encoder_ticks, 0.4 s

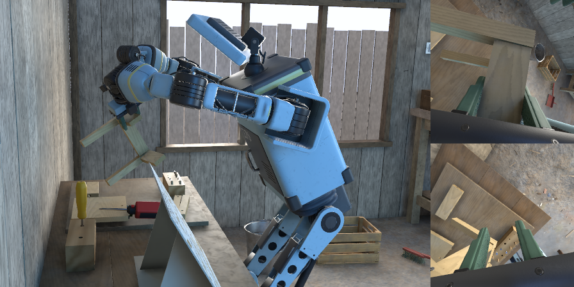R joints 137 50 -93 91 -76 103 -99, 518 -311 1103, -1 0 -100, -62 -78 1, 40. L joints 131 9 -99 67 140 -68 -10, 524 -93 1086, -23 -59 -77, -81 -33 49, 50. Torso joints 419. Base. Camera 632 1764 1405, -21 -95 -21, -98 21 2
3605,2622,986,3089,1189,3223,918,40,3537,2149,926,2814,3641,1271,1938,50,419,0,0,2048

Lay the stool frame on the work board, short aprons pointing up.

3604,2622,989,3089,1188,3225,918,40,3526,2162,953,2791,3639,1280,2198,38,418,0,0,2048
